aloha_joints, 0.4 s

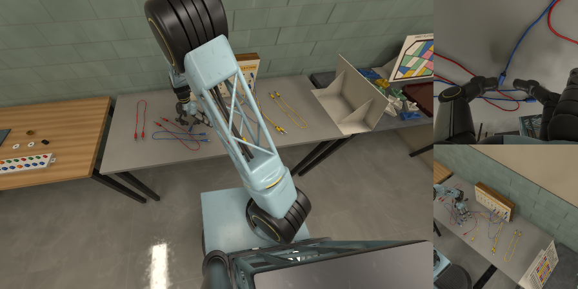R joints -37 39 -16 105 14 44 112, 631 260 41, -8 -5 -100, -14 -99 6, 26, tips 0 -26 158, 30 125 157, 0 24 160, -30 125 157. Torso joints 494. Base. Camera 8 194 781, 52 -8 -85, -14 -99 0
[-0.649, 0.672, -0.287, 1.830, 0.239, 0.773, 1.951, 0.17, 0.000, -0.026, 0.158, 0.030, 0.125, 0.157, 0.000, 0.024, 0.160, -0.030, 0.125, 0.157, 0.494, 0.000, 0.000, 0.000]

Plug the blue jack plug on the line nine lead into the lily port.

[-0.648, 0.680, -0.280, 1.841, 0.244, 0.747, 1.942, 0.17, 0.000, -0.026, 0.158, 0.030, 0.125, 0.157, 0.000, 0.024, 0.160, -0.030, 0.124, 0.157, 0.494, 0.000, 0.000, 0.000]
